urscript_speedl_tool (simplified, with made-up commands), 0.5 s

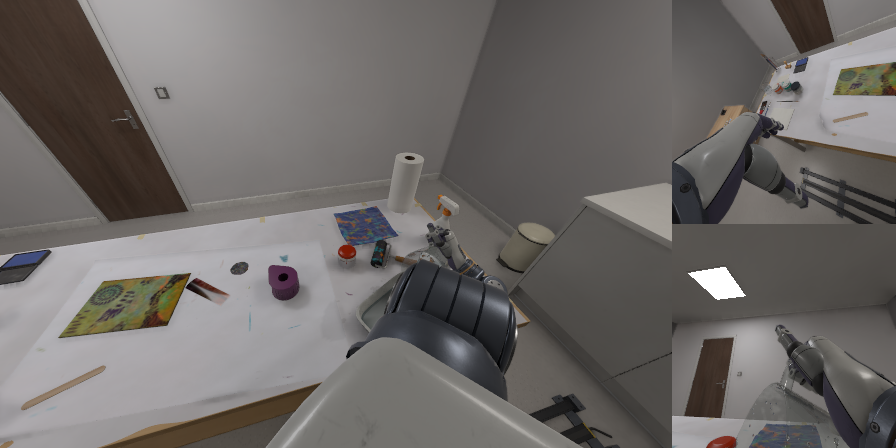R 240 459 485, -83 19 52, 11 -86 50, 0, tips 64 96 80, 22 42 57, 5 44 53, -12 44 56, -30 53 81. L -617 257 -91, 0 100 0, 83 0 -56, 96, tips 15 12 123, 21 -106 124, 4 -106 125, -13 -107 122, -28 -104 102. Base. Head -56 40. Camera 1579, 0 64 77, 100 0 0

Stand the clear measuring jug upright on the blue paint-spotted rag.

right: speedl(in_tool([-0.028, 0.024, -0.007, -0.01, 0.07, 0.28]), a=5)
right: rq_move(255)
right: set_thumb([0.000, 0.000, 0.000])
right: set_index([0.000, 0.000, 0.000])
right: set_middle([0.000, 0.000, 0.000])
right: set_ring([0.000, 0.000, 0.000])
right: set_little([0.000, 0.000, 0.000])
left: speedl(in_tool([0.000, 0.000, 0.000, 0.00, 0.00, 0.00]), a=5)
left: rq_move(0)
left: set_thumb([0.000, 0.000, 0.000])
left: set_index([0.000, 0.000, 0.000])
left: set_middle([0.000, 0.000, 0.000])
left: set_ring([0.000, 0.000, 0.000])
left: set_little([0.000, 0.000, 0.000])
set_base([0.000, 0.000, 0.000])
set_head([0.00, 0.00])
